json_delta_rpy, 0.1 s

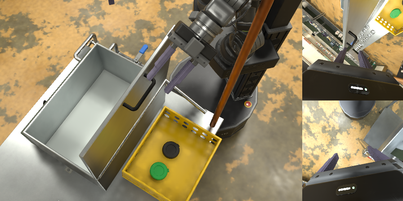R 548 -198 1067, 0 0 -100, 0 100 0, 110. L 493 493 1456, 74 39 -54, -66 57 -49, 44. Camera 593 862 2167, -8 -41 -91, -97 23 -1

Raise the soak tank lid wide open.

{"left": {"position": {"x": -10.1, "y": -2.3, "z": 11.6}, "rotation": {"roll": 0.6, "pitch": -0.2, "yaw": 0.6}, "grip": 0.50}}
